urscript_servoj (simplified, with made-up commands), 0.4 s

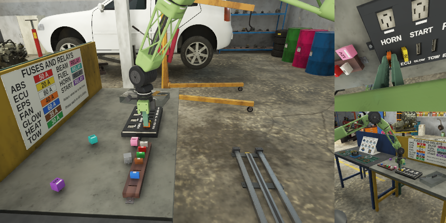R joints 9 64 86 0 30 -32, 962 -143 41, 0 0 -100, 39 -92 0, 8. Torso joints 816. Base. Camera 484 572 510, 42 -81 -42, -89 -45 -2
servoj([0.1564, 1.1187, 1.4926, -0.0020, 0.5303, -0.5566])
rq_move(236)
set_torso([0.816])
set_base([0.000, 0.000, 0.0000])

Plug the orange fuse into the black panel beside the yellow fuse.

servoj([0.1558, 1.1405, 1.4840, -0.0008, 0.5192, -0.5569])
rq_move(255)
set_base([0.000, 0.000, 0.0005])
